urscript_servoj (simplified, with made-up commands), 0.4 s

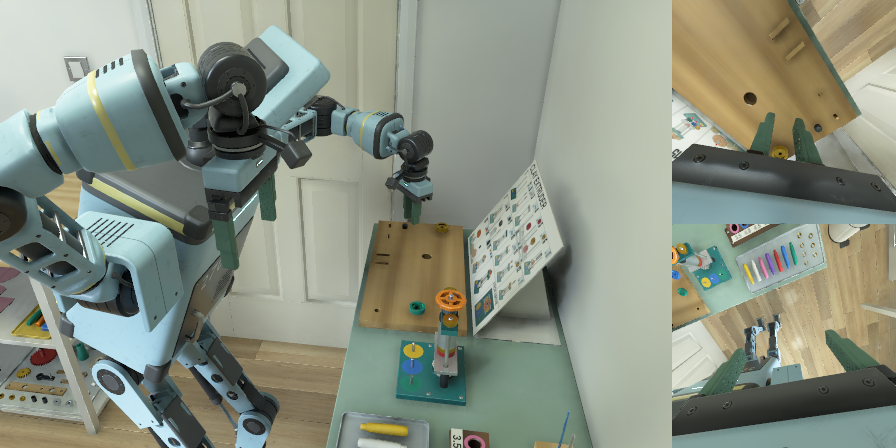R joints 22 141 38 100 149 -103 37, 328 -281 509, 0 0 -100, 0 -100 0, 110. L joints 105 83 -86 107 -92 87 -110, 416 479 116, 0 0 -100, -71 70 0, 27. Torso joints 438. Base. Camera 633 -846 904, -27 81 -52, 95 30 -2
right: servoj([0.3818, 2.4670, 0.6649, 1.7495, 2.5984, -1.7949, 0.6431])
right: rq_move(0)
left: servoj([1.8246, 1.4460, -1.4925, 1.8739, -1.6107, 1.5105, -1.9224])
left: rq_move(193)
set_torso([0.438])
set_base([0.000, 0.000, 0.0000])

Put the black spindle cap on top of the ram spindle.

left: servoj([1.7188, 1.5563, -1.5272, 1.7493, -1.6171, 1.3641, -2.1516])
